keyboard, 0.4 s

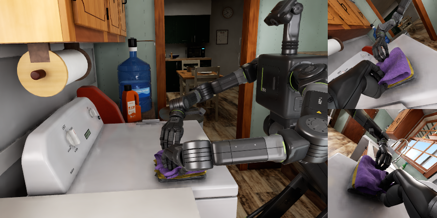R 34 405 862, -10 92 -39, -22 -40 -89, 8, tips 16 38 123, 21 60 125, 4 62 125, -13 61 122, -29 63 111. L 41 405 717, -12 91 39, 26 41 -87, 9, tips 16 -36 123, 21 -61 126, 4 -60 125, -13 -62 123, -30 -62 110. Base. Camera 1353, -1 26 96, 100 2 0

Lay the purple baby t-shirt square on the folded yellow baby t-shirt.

R> d2 r1 w5 i3 l1 z26 thumb 0 -2 0 index 0 2 0 middle 0 1 0 ring 1 2 0 little 1 3 -1 L> d1 r1 s4 k3 l1 z26 thumb 0 3 0 index 0 -3 -2 middle 0 -7 0 ring 1 1 -3 little 1 -5 -1
